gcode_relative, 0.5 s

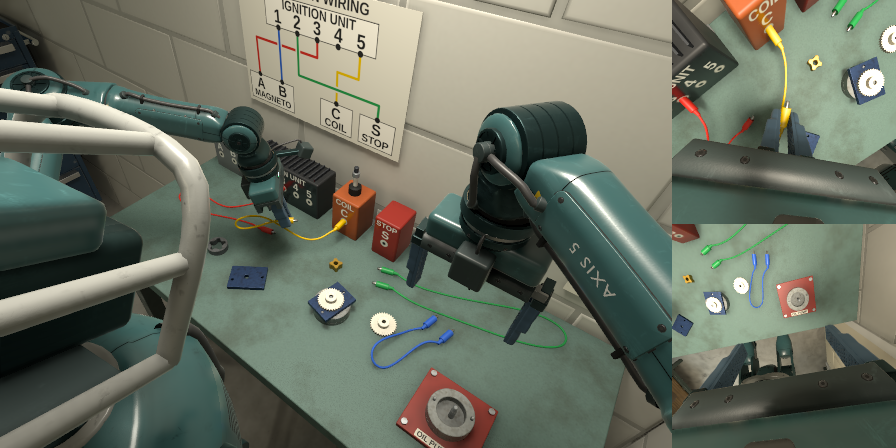R 360 -210 286, 0 0 -100, 0 -100 0, 110. L 470 175 104, 18 -20 -96, -76 -65 -1, 11. Base. Camera 56 -249 665, 58 42 -70, 61 -80 3

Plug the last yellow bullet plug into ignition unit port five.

T2 G91 G1 X40.6 Y25.2 Z-19.6 A-0.5 B0.2 C38.1 S0.3
